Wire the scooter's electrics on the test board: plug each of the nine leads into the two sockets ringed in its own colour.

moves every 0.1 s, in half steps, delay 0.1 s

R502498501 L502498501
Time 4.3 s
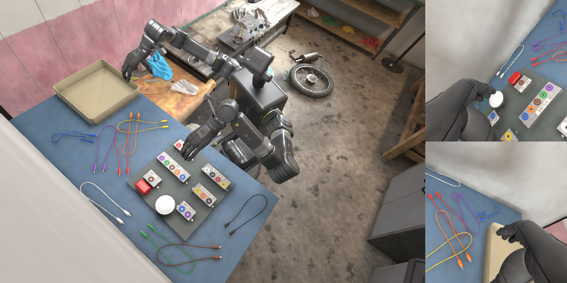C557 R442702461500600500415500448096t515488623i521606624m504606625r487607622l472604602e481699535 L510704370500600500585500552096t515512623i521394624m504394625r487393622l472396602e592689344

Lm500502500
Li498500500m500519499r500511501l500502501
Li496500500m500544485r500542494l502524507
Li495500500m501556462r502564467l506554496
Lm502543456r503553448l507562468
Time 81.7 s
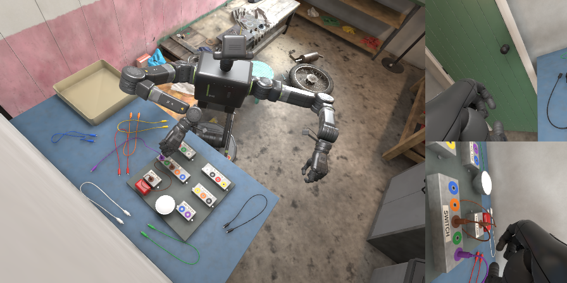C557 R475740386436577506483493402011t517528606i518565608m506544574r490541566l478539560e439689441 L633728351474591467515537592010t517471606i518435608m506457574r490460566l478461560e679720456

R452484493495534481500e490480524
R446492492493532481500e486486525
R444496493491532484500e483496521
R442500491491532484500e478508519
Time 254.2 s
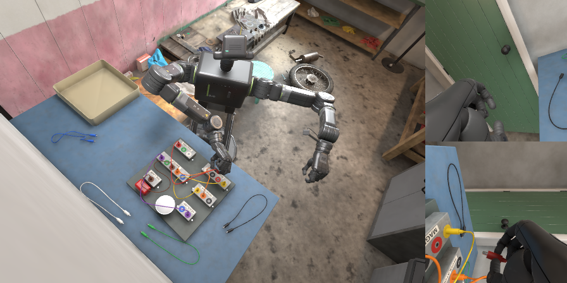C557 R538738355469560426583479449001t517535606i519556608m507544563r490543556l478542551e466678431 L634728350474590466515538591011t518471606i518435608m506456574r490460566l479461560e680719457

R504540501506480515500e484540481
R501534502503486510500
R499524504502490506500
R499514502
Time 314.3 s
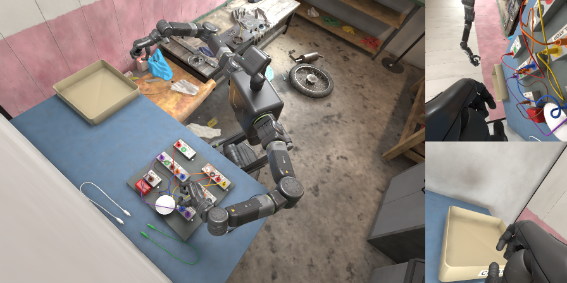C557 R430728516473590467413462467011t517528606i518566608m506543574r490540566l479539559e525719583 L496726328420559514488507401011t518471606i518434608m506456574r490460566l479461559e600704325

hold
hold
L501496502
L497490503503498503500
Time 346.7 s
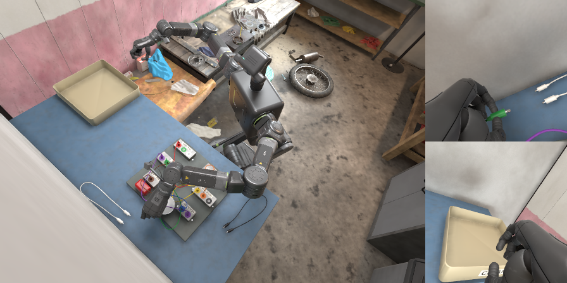C557 R430728516473590467413462467011t517528606i518566608m506543574r490540566l479539559e525718583 L469747318487598488549517586000t518465606i519444608m507457565r491460558l479460553e566700333

L536458592477520477500m500499499r499499499l500499499
L536468594477520477500e486458525
L539478597477520477500e483460528
L542488598477520477500m500499499r500498499l500499499e476464532
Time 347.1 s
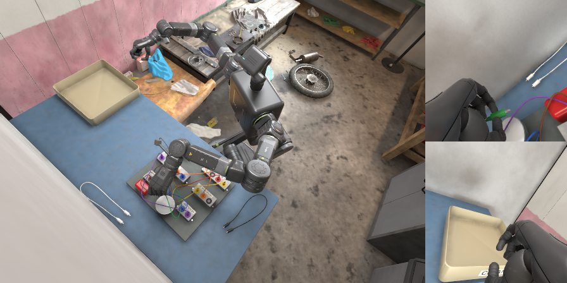C557 R430728516473591467413462467011t517528606i518566608m506543574r490540566l479539559e525719583 L476739336499596472563522574000t518465606i519444608m507456563r490459557l478459552e566692337

L540494599478520479500e470468535
L540498599478520479500e466468541
L542500598477518477500e461470546
L542498598477518477500e457470554
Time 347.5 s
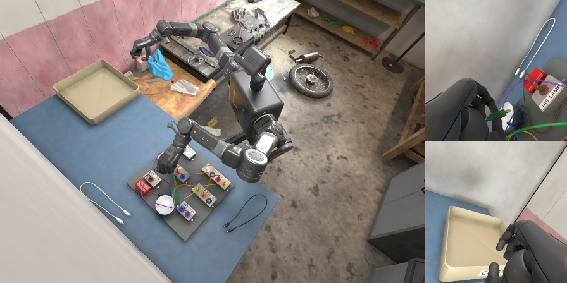C557 R430728516473590467413462467011t517528606i518566608m506543574r490540566l479539559e525719583 L484737357509589455577523560001t518465606i519444608m507455563r490457556l478458551e560685344

L542500600478520479500e459456570
L542502600478520479500e462444585
L543504594475518478500e466440601
L538514585477518477500e464460595
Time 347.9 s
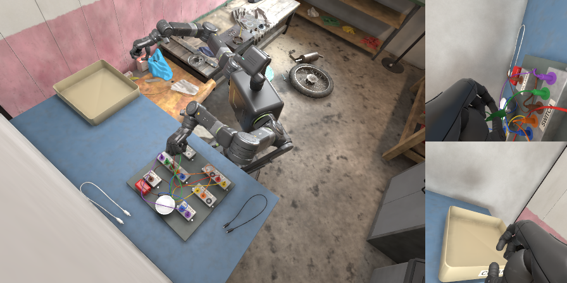C557 R430728516473590467413462467011t517528606i518566608m506543574r490540566l479539559e525719583 L492737376514579441587519546001t518465606i519444608m507455563r490457556l478458551e551675358

L532528570478518479500e460488580
L521544546481518483500e458510559
L512552520486514485500e461524540
L506546507490508488500e470522525
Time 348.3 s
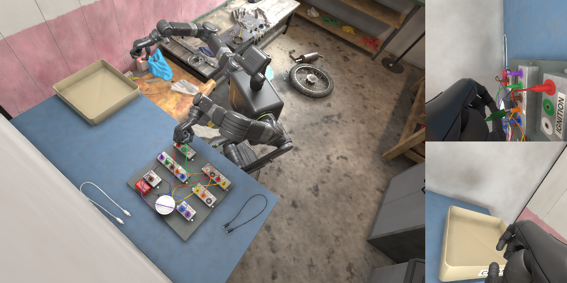C557 R430729517473591467413462467011t517528606i518566608m506543574r490540566l479539559e525719583 L499742393516563424595511529001t518465606i519444608m507455563r490457556l478458551e543671375

L502530501494504493500
L502514501
L504504499
hold
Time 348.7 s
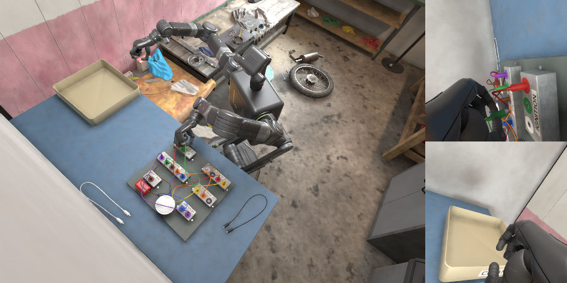C557 R430728516473590467413462467011t517528606i518566608m506543574r490540566l479539559e525719583 L500749394516558420597507525001t518465606i519444608m507455563r490457556l478458551e538675379

L501498498
L501500498
L502512499
L501522502
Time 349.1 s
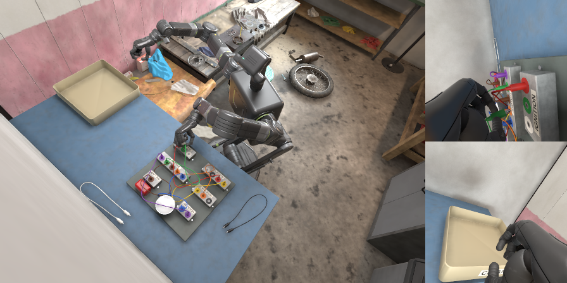C557 R430728516473590467413462467011t517528606i518566608m506543574r490540566l479539559e525719583 L500750394516559421597507525001t518465606i519444608m507455563r490457556l478458551e538675378

L501526502t501492497i502508496
L502522499
L504516499
L502510499
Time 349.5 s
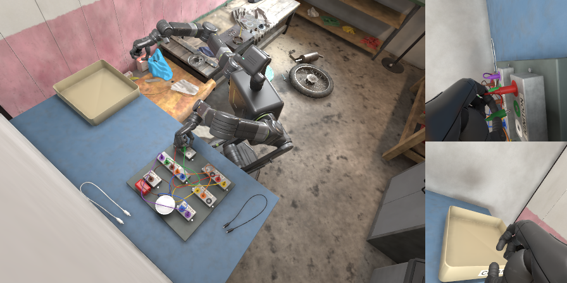C557 R430728516473590467413462467011t517528606i518566608m506543574r490540566l479539559e525719583 L499755394516559421597507525001t518465606i519444608m507455563r490457556l478458551e536678379

L502506499
L502506501
L501504504
L500502508
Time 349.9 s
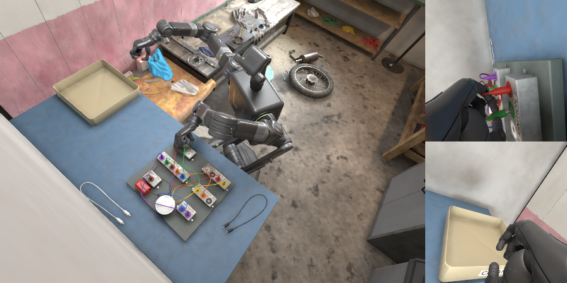C557 R430728516473590467413462467011t517528606i518566608m506543574r490540566l479539559e525719583 L499757394516559421597507525001t518465606i520444608m507455563r490457556l478458551e535680380

L499500513
L499500513
L502500506
L504500499
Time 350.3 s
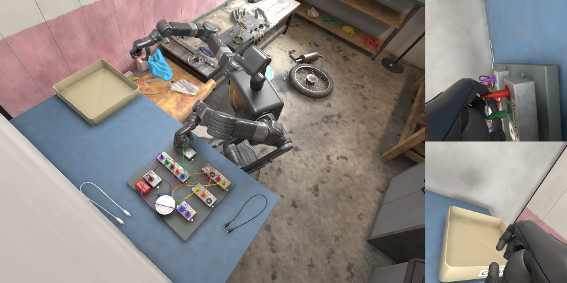C557 R430728516473590467413462467011t517528606i518566608m506543574r490540566l479539559e525719583 L499757396516559421597507525001t517465606i520444608m507455563r490457556l478458551e533680382

hold
hold
hold
L504502499t502485492i502515491m500500501r500500501l500501501
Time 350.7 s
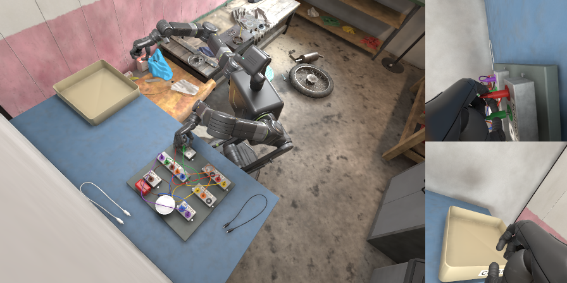C557 R430728516473590467413462467011t517528606i518566608m506543574r490540566l479539559e525719583 L499757396516559421597507525001t517465606i520444608m507455563r490457556l478458551e534680381

L503504497t504476484i504522483m500500502
L503508497t504473480i505526479m500500501
L502510499t505473480
L502514501t505473480m500500499r500500499l501499500
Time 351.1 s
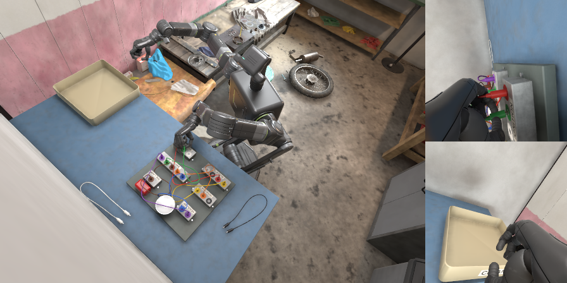C557 R430728516473590467413462467011t517528606i518566608m506543574r490540566l479539559e525719583 L499758396516559421597507525000t517464606i518444609m507455564r490457557l478459552e533681381

L502518501t505473480i507526478
L502520501i507527477
L502522499
L502526499
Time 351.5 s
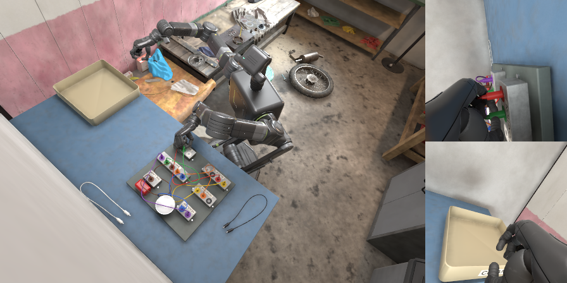C557 R430728516473590467413462467011t517528606i518566608m506543574r490540566l479539559e525719583 L499760396516559420597508525000t515464606i518443609m507455563r490457556l478458551e532682382

L501530498501502498500e491512511
L501528498
L501522498
L501512498
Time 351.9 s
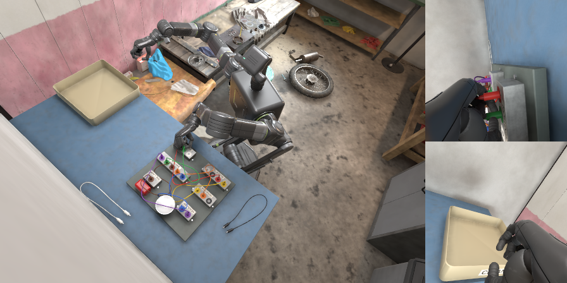C557 R431728517473590467413462467011t517528606i518566608m506543574r490540566l479539559e525719583 L499761396515559421596509525000t512463605i518443609m507455563r490457556l478458551e532683383

L501504498
L501494498
L501488498
L502488499
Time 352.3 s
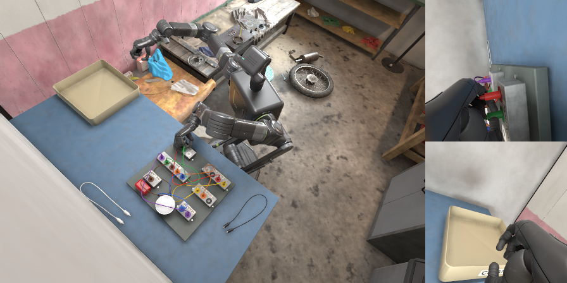C557 R430729516473591467413462467011t517528606i518566608m506543574r490540566l479539559e525719582 L499761396516560421597507525000t514463606i518443609m507455563r490457556l478458551e532682382

hold
hold
hold
L504498499
hold
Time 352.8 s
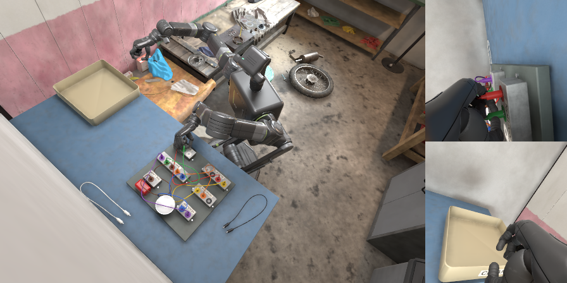C557 R430728516473590467413462467011t517528606i518566608m506543574r490540566l479539559e525719583 L499760396516559421597507524000t515463606i518443609m507455563r490457556l478458551e533682382

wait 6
Ll500500499
Lt506476484i506524481m500500501r500500501l500501500
Lt504488493i503511491m500501505r500502503l500501502
Lt503503500i500496498m500500507r500502505l501502504
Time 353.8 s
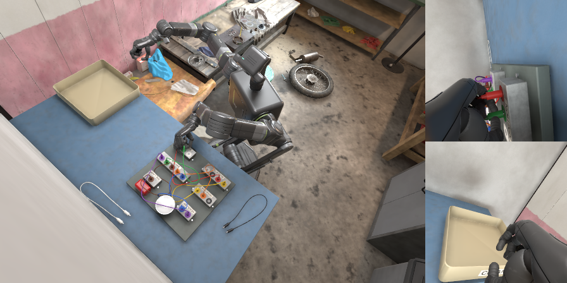C557 R430728516473590467413462467011t517528606i518566608m506543574r490540566l479539559e525719583 L499760396516559421597507524000t515463606i518443609m507455564r490457557l478458551e533682382

Lt502509502i499491499m500502508r500502508l501502507
Lt502510502i498490499m499501508r500501507
Lt501509502m499501507
Lt500502499i499498500m499500505l500500502
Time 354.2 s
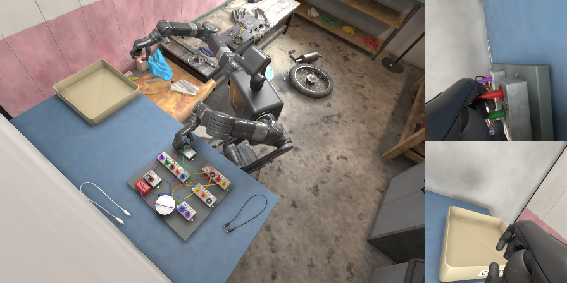C557 R430728516473590467413462467011t517528606i518566608m506543574r490540566l479539559e525719583 L499760396516559421597507524011t517472607i517434607m506457573r490460565l479461558e533682382

Li500501500m500499504
Lm500499502
Li500501500
hold
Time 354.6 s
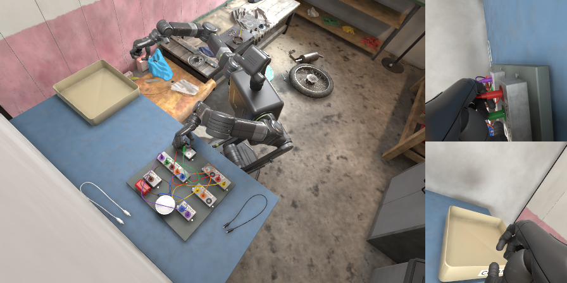C557 R430728516473590467413462467011t517528606i518566608m506543574r490540566l479539559e525719583 L499760396515559421597507524012t517472606i517434607m506457576r490460566l479461559e533681382

Lm500499501
L501486502502500501500m500499500
L499468511504500501500
L499442517514500504500
L499424517527498507500m500500499
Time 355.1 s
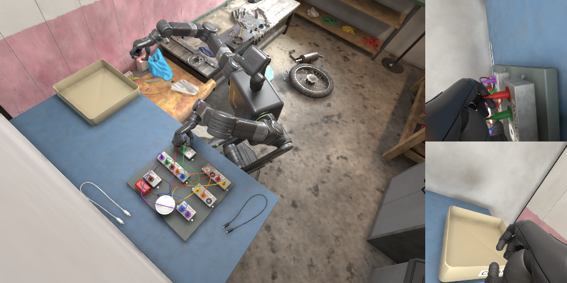C557 R430728516473591467413462467011t517528606i518566608m506543574r490540566l479539559e525719582 L499756398515561422597507524012t517472606i517434608m506456576r490460566l479461559e534680382

L496414509534498509500
L491416498536498509500e556468441
L478430489536498509500m500500499e550480442
L458448483536498509500
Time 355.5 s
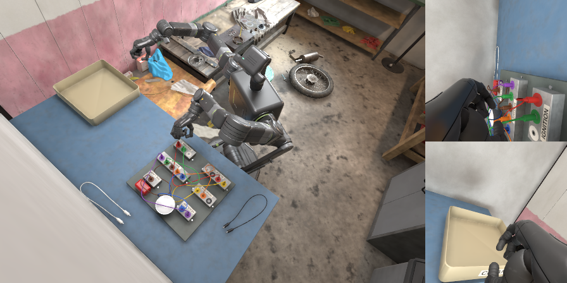C557 R430728516473590467413462467011t517528606i518566608m506543574r490540566l479539559e525719583 L496739400511579439596507527012t517472606i517434608m506456575r490460566l479461559e544673371

L441466475534500509500
L429476470534500509500
L423480470536498509500
L421482470536498509500e502532468
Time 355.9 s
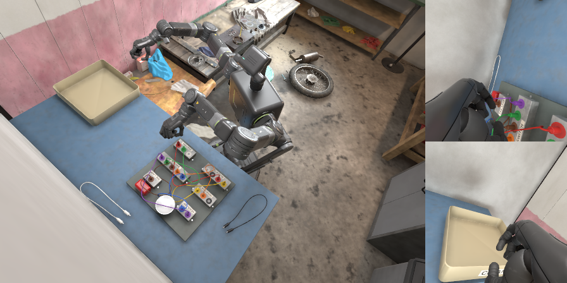C557 R430728516473590467413462467011t517528606i518566608m506543574r490540566l479539559e525719583 L483733396506592461595506530012t517472606i517434608m506456574r490460566l479461559e550675359

L423484470534498511500e499530475
L421484468534498511500e496532478
L421484468534498511500
L421484468534498511500
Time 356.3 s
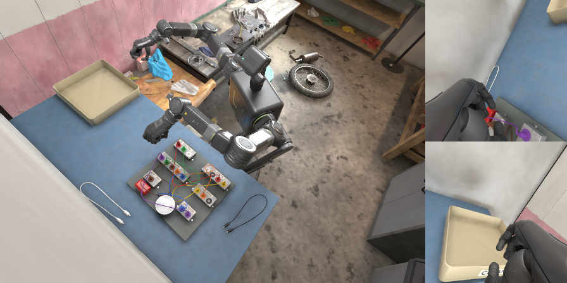C557 R430728516473591467413462467011t517528606i518566608m506543574r490540566l479539559e525719583 L468731391501598483594505533012t517472606i517434608m506456574r490460566l479461559e550682353

L422486468536500511500
L422486468536500511500
L421484468536498511500e474532509
L422486472534498511500
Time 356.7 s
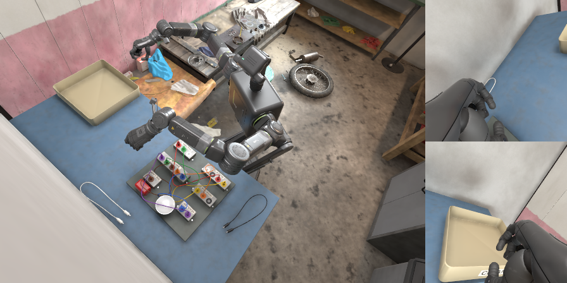C557 R430728516473590467413462467011t517528606i518566608m506543574r490540566l479539559e525719583 L448727384493599512594502535012t517472606i517434608m506456574r490460566l479461559e546691351

L428486474532498510500
L439490475527498507500
L453490480519498507500
L468492488512500505500
